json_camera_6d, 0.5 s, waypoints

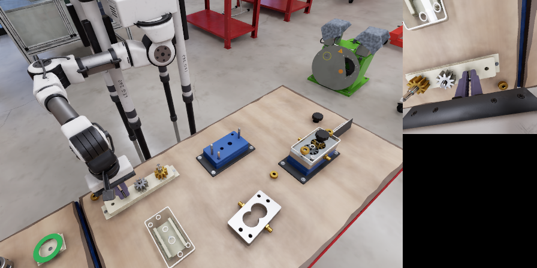R -231 175 655, 8 69 72, -81 46 -35, 6. Base. Camera 615, -7 -69 -72
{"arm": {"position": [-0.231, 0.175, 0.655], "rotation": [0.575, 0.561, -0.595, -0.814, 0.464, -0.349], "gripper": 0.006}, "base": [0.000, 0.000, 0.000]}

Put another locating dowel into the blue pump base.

{"arm": {"position": [-0.206, 0.105, 0.611], "rotation": [0.575, 0.561, -0.595, -0.814, 0.464, -0.349], "gripper": 0.000}, "base": [0.000, 0.000, 0.000]}
